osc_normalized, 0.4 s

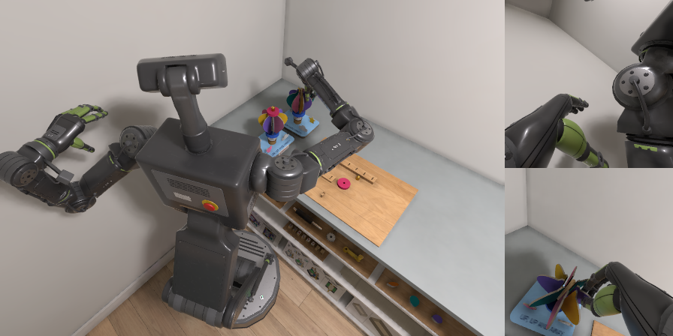R 606 -190 181, 5 12 -99, 89 -45 -1, 0, tips 15 38 125, 24 53 125, 6 54 125, -10 40 63, -21 39 57. L 10 344 373, 69 14 -71, -73 17 -66, 96, tips 15 12 123, 21 -106 124, 4 -106 125, -13 -107 122, -28 -104 102. Base. Camera -345 -292 879, 57 23 -79, 33 -94 -4

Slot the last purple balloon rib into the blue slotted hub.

[0.001, -0.003, -0.006, 0.000, 0.000, 0.000, 0.99, -0.003, -0.020, 0.005, -0.001, 0.014, 0.002, -0.005, 0.007, 0.002, 0.000, 0.000, 0.000, 0.000, 0.000, 0.000, 0.000, 0.000, 0.000, 0.000, 0.000, 0.000, -1.00, 0.000, 0.000, 0.000, 0.000, 0.000, 0.000, 0.000, 0.000, 0.000, 0.000, 0.000, 0.000, 0.000, 0.000, 0.000, 0.000, 0.000, 0.000]
